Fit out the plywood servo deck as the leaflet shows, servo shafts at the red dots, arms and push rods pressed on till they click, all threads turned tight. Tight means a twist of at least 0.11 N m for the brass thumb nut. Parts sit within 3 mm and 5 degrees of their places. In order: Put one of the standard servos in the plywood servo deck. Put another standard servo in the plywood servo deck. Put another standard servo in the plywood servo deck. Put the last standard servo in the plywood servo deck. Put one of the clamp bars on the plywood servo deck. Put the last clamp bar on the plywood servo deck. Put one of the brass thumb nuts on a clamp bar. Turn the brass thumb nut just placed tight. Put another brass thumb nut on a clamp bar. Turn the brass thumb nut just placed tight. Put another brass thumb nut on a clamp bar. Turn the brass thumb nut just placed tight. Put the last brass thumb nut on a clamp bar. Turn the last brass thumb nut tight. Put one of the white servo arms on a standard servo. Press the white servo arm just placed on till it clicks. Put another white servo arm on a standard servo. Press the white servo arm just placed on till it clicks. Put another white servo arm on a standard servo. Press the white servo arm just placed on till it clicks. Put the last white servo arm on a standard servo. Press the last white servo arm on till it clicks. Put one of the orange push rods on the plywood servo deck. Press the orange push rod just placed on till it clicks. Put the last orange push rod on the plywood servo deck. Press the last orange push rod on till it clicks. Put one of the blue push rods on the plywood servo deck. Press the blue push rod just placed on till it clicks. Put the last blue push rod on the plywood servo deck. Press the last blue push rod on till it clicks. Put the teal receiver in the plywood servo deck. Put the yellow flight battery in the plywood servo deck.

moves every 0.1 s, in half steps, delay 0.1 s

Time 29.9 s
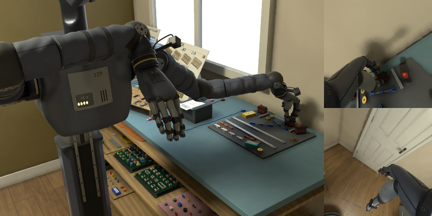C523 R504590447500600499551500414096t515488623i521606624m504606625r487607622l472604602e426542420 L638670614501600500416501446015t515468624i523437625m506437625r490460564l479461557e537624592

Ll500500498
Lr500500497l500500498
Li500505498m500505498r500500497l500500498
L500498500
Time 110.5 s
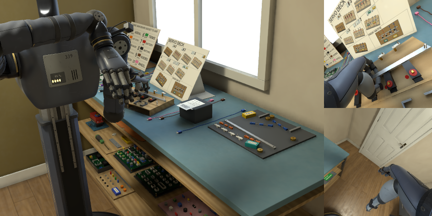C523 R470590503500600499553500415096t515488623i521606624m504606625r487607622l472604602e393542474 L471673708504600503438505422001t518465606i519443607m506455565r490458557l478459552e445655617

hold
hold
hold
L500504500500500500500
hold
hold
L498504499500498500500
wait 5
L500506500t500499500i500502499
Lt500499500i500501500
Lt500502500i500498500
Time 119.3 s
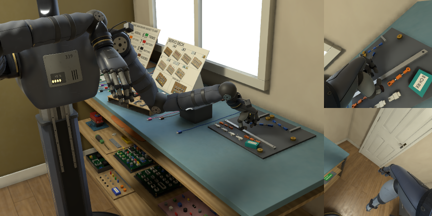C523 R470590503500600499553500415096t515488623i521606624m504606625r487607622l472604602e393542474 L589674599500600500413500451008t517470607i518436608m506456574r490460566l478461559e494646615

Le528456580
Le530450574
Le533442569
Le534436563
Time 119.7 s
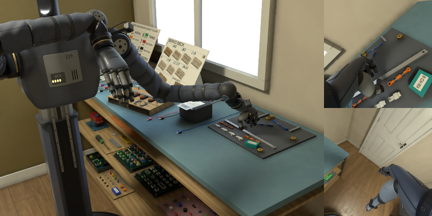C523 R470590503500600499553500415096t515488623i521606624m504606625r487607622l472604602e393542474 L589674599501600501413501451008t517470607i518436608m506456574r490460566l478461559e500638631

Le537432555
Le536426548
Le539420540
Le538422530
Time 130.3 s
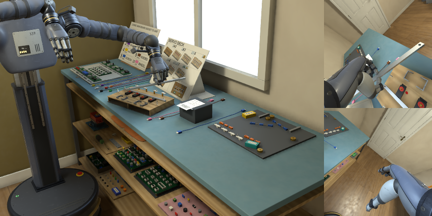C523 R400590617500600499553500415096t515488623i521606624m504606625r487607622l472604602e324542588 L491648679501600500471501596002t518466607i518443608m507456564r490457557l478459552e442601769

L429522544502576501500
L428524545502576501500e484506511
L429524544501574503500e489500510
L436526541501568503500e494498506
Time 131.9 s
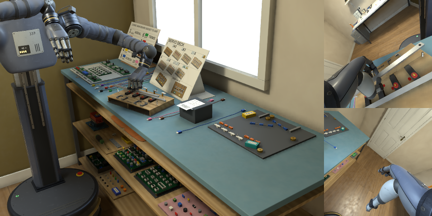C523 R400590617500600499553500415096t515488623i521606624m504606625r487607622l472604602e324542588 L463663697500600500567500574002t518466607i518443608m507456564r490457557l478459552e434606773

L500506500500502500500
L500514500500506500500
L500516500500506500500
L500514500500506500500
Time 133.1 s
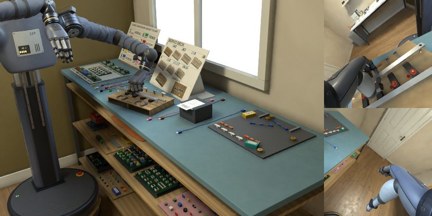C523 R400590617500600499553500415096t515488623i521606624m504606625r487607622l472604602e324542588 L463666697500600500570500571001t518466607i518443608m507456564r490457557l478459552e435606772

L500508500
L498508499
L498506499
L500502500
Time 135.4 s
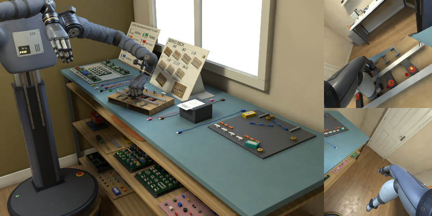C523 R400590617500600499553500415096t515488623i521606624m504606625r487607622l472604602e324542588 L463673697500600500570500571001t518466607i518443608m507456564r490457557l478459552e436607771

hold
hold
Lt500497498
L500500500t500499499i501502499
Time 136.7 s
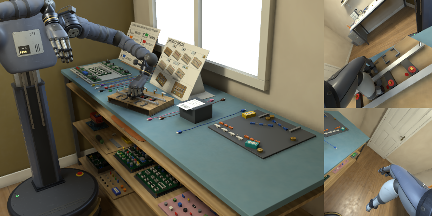C523 R400590617500600499553500415096t515488623i521606624m504606625r487607622l472604602e324542588 L463673697500600500570500571010t518471607i517435608m507457570r490458560l478460555e436607771

hold
Lm500500502r500500502
Ll501500502
L500496500
L500490500r500501501
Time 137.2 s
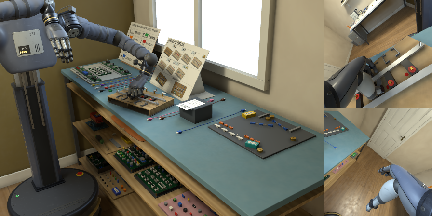C523 R400590617500600499553500415096t515488623i521606624m504606625r487607622l472604602e324542588 L463673697500600500570500571009t518471606i517435608m507457574r490458564l478460558e436607771

L498476499l500501501
L498460499
L500446496500496500500r500501501
L502440485500490500500
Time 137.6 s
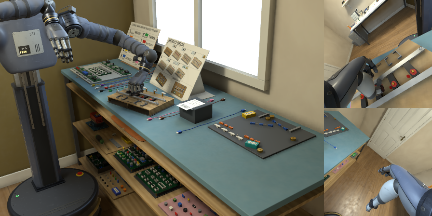C523 R400590617500600499553500415096t515488623i521606624m504606625r487607622l472604602e324542588 L463666696500600500570500571009t518471606i517435608m507457574r490459565l478461559e436606772

L504446467500478500500e507488500
L505460445500466500500
L508476430500458500500
L511490425500454500500
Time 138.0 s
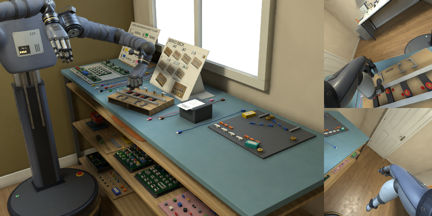C523 R400590617500600499553500415096t515488623i521606624m504606625r487607622l472604602e324542588 L464656688500600500555500583009t518471606i517435608m507457574r490460566l478461559e437604772

L508500437500458500500
L505502456498470499500
L503502476498484499500
L499500490
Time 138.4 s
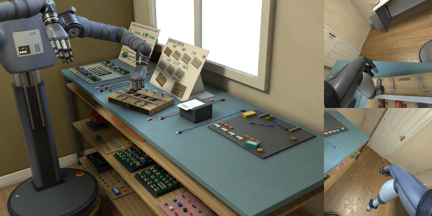C523 R400590617500600499553500415096t515488623i521606624m504606625r487607622l472604602e324542588 L466656676500600500532500595009t518471606i517435608m507457574r490460566l478461559e441602768

L499500497498498499500
hold
hold
Lt500501502i500499503m499500501
Lt500508510i499490512m499498513
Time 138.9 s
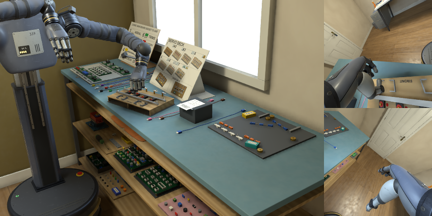C523 R400590617500600499553500415096t515488623i521606624m504606625r487607622l472604602e324542588 L466656675500600500530500595009t518471606i517435608m507457574r490460566l478461559e441602768

Lt500522517i499476517m498488534
Lt499534515i503466513m499458547
Lt500529508i505473505m500445536
Lt499520501i506485499m501455517
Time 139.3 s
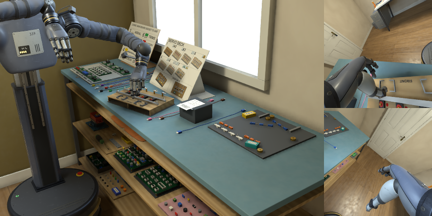C523 R400590617500600499553500415096t515488623i521606624m504606625r487607622l472604602e324542588 L466656675500600500530500595063t518497624i518404626m504434618r490460566l478461559e441602768

Lt498509498i505494498m502472502
Lt497505499i503497499m501487500
hold
hold
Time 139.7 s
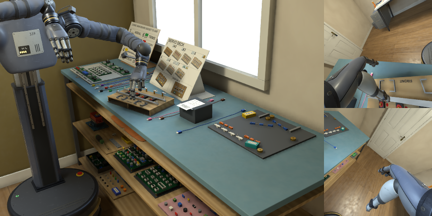C523 R400590617500600499553500415096t515488623i521606624m504606625r487607622l472604602e324542588 L466656675500600500530500595096t516511623i523397625m506395625r490460566l478461559e441602768

hold
B502500500
B508500500
B517500500
B526500500
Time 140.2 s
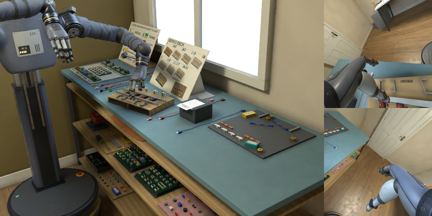C523 R401589617500600499553499415096t515488623i521606624m504606625r487607622l472604602e324542587 L466656675500600499530500595096t515512623i524396625m506394625r490460566l478461559e442602767

B534500499
B542500499
B549500499
B555500499
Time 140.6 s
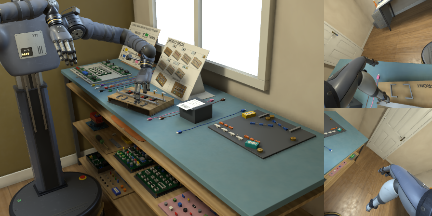C523 R408590605500600499553499415096t515488623i521606624m504606625r487607622l472604602e332542575 L474656662500600500530500595096t515512623i524396625m506394625r490460566l478461559e450602755

B560500499
B565500499
B569500499
B571500498
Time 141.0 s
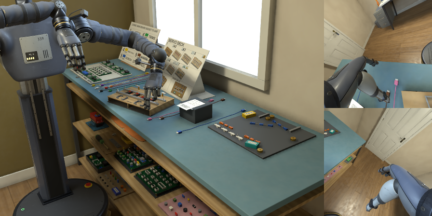C523 R421590583500600499553500415096t515488623i521606624m504606625r487607622l472604602e345542553 L487656641500600500531500595096t515512623i524396625m506394625r490460566l478461559e463602733

B571500498
B571500499
B569500499
B567500499
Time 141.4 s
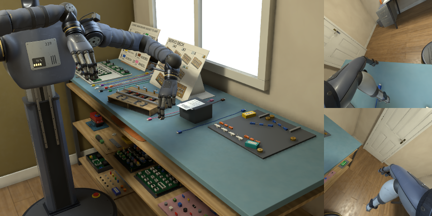C523 R437590556500600499553500415096t515488623i521606624m504606625r487607622l472604602e360542527 L503656614500600500531500595096t515512623i524396625m506394625r490460566l478461559e480602707

B563500499
B558500499
B552500499
B546500499
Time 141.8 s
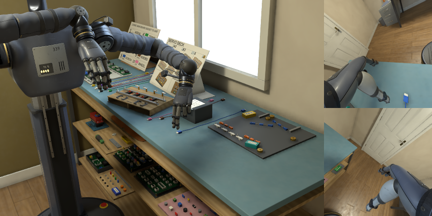C523 R450590535500600500552500415096t515488623i521606624m504606625r487607622l472604602e374542504 L516656593500600500531500595096t515512623i524396625m506394625r490460566l478461559e494602683

B539500499
B531500499
B522500500
B513500500
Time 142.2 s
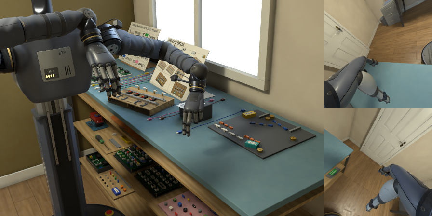C523 R460590518499600500552500415096t515488623i521606624m504606625r487607622l472604602e383542490 L526656575500600500531500595096t515512623i524396625m506394625r490460566l478461559e503602668

hold
hold
hold
hold
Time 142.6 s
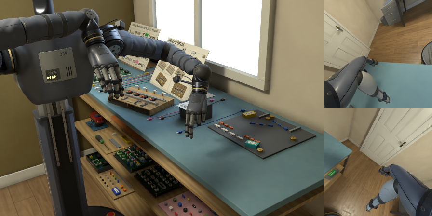C523 R462590515500600500552500415096t515488623i521606624m504606625r487607622l472604602e385542487 L528656572500600500532500595096t515512623i524396625m506394625r490460566l478461559e505602665

hold
hold
hold
hold
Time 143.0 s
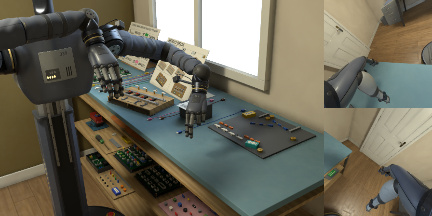C523 R462590515500600499552500415096t515488623i521606624m504606625r487607622l472604602e385542487 L528656572500600500531500595096t515512623i524396625m506394625r490460566l478461559e505602665

hold
hold
hold
hold
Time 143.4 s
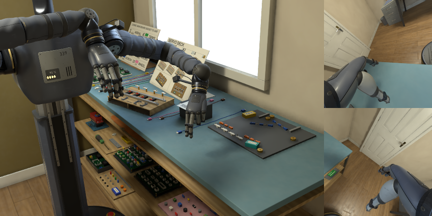C523 R462590515500600499552500415096t515488623i521606624m504606625r487607622l472604602e385542487 L528656572500600500531500595096t515512623i524396625m506394625r490460566l478461559e505602665

L510500503500494500500t500492501i500503500m500503500
L523500505500486500500t500484501i500511500m500512500
L546500502500474500500t500484501
L569500495500460500500t500487500i500507499m500512500
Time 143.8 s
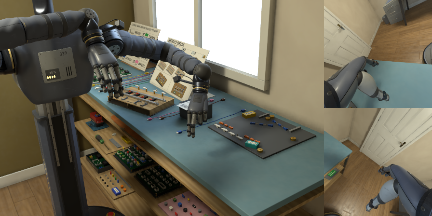C523 R462590515500600499552500415096t515488623i521606624m504606625r487607622l472604602e385542487 L530656573500600500527500596090t515504624i524401627m506397625r490460566l478461559e504603666

L587502487500446500500t500487500i500508499m500512500
L600504481500436500500t500486500i500512500m500512500
L608504477501430498500t500485500i500512500m500512500e539460470
L607502474501430498500t500489500i500512500m500512500e547446461
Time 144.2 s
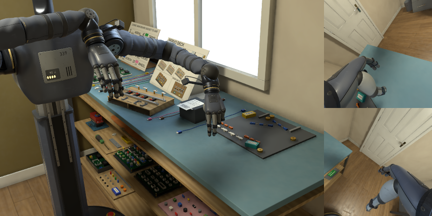C523 R462590515500600499552500415096t515488623i521606624m504606625r487607622l472604602e385542487 L548657571499600500490500599058t515487624i524414625m506414625r490460566l478461559e508601663

L596502476499438497500i500512500m500512500e546448455
L584500481499446497500t500499500i500505500m500507500e527494460
L580502483499448497500t500499500i500505500m500505500e509552459
L589504481498442499500t500498500i500501500m500501500e506582440
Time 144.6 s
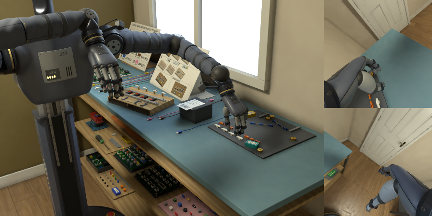C523 R462590515500600499552500415096t515488623i521606624m504606625r487607622l472604602e385542487 L568657566500600501447499585034t515477624i524428625m506427626r490460566l478461559e517593654

L593510477500438500500t500494499i500504499m500503499r500500497l501499498
L582520477501446498500t500499500i500501500r499500500l501500500
L561530481502458497500t500495499i500503499m500504499r500500499l500500499
L537538490501474498500t500502500i500500501m500500501r500500502l500500501
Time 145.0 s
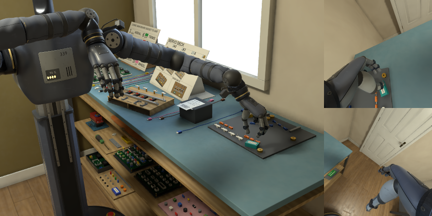C523 R462590515500600499552500415096t515488623i521606624m504606625r487607622l472604602e385542487 L587659562499600500417499556027t515473624i524431625m506430625r490460564l479461558e518609639

L518540494501488498500l500500501
L505534499
L500522500499498497500
L500510500
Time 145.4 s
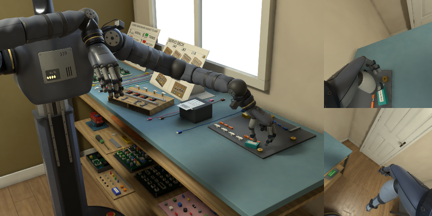C523 R462590515500600499552500415096t515488623i521606624m504606625r487607622l472604602e385542487 L592667560499600500411499545029t515475624i524431626m506431626r490460566l479461559e517614631

hold
hold
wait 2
L500506500
L498514499
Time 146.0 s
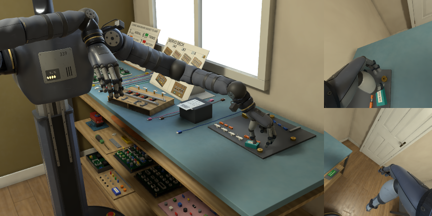C523 R462590515500600499552500415096t515488623i521606624m504606625r487607622l472604602e385542487 L592669560500600500410500545029t515475624i524431626m506430626r490460566l479461560e517615631

L498522499
L498526499
L500524500
L500520500
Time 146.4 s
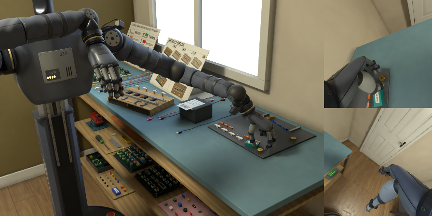C523 R462590515500600499552500415096t515488623i521606624m504606625r487607622l472604602e385542487 L592673560500600500410500545029t515475624i524431626m506430626r490460566l479461560e516617630

L500512500
L498508499
hold
hold
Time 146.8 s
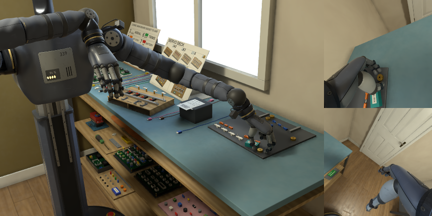C523 R462590515500600499552500415096t515488623i521606624m504606625r487607622l472604602e385542487 L592676560500600500410500545029t515475624i524431626m506430626r490460566l479461560e516618629

L500500500501500503500t500497501i500506500m500505500
Li500507500m500506500
L500500500500500500500t500496500i500507499m500506499
Lt500494500i500507500m500506500
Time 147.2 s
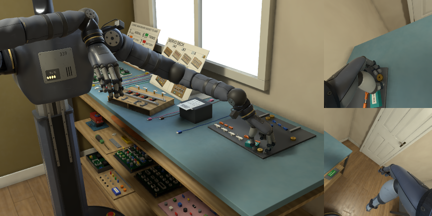C523 R462590515500600499552500415096t515488623i521606624m504606625r487607622l472604602e385542487 L592676560499600500410499544024t515473625i524435626m506434626r490460566l479461560e516618629

L499500502i500507500m500506500
Lt500495500
Lt500497499i500503499m500502499
Lt501490497i499504498m500503498r500500498l500500499
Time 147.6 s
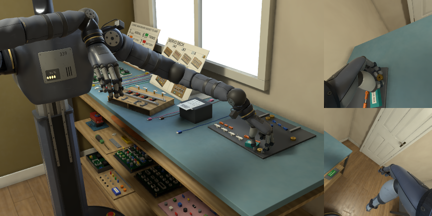C523 R462590515500600499552500415096t515488623i521606624m504606625r487607622l472604602e385542487 L592676560500600500410500544015t515471625i524441626m506439626r490460566l479461560e516618629

Lt501485495i499506497m500505497r500500497l501500497
Lt502484495i498507497m500506497
Lt501484495i498508497m500508496r500500497
Lr500500497l501500497
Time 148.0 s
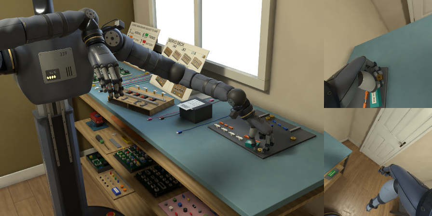C523 R462590515500600499552500415096t515488623i521606624m504606625r487607622l472604602e385542487 L592676560500600500410500544013t515469624i524441625m506439625r490460564l479461557e516618629

Lm499508497
Lr500500497
Lt502485496r500500497l500500498
hold
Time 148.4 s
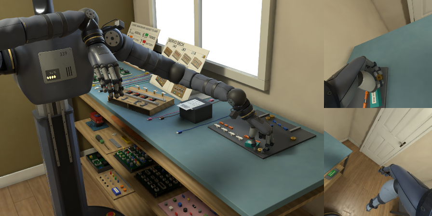C523 R462590515500600499552500415096t515488623i521606624m504606625r487607622l472604602e385542487 L592676560500600500410500544013t515469624i523441625m506439625r490460561l479461555e516618629

L500498500
L500494500r499499498l500499498
L500484500
L500474500
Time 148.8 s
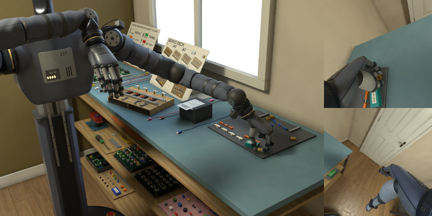C523 R462590515500600499552500415096t515488623i521606624m504606625r487607622l472604602e385542487 L592676560500600500410500545013t515469625i523441625m506440625r490460558l479460553e516618629

L498458499
L497444501t501485495r500498499l500499499
L491438504500496500500
L477440507501492503500
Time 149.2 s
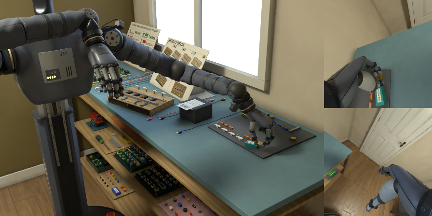C523 R462590515500600499552500415096t515488623i521606624m504606625r487607622l472604602e385542487 L592667560500600500410500544013t515469625i523441625m506440625r490459557l479459551e517615632

L456450515499484502500
L434464523500476500500
L409482531502468501500
L394492536502462501500
